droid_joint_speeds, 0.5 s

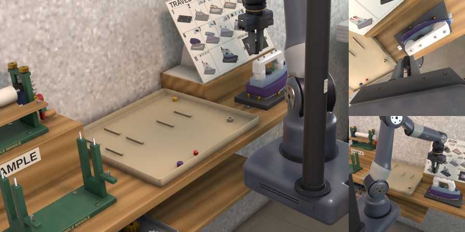R joints 30 21 88 0 72 -19, 416 -205 198, 0 1 -100, -19 -98 -1, 19. Torso joints 512. Base. Camera -758 1189 850, 68 -59 -44, -68 -73 -8

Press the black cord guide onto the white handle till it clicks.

[0.05, 0.08, -0.04, -0.01, -0.05, -0.05, 0.92, 0.000, 0.000, 0.000, 0.000]
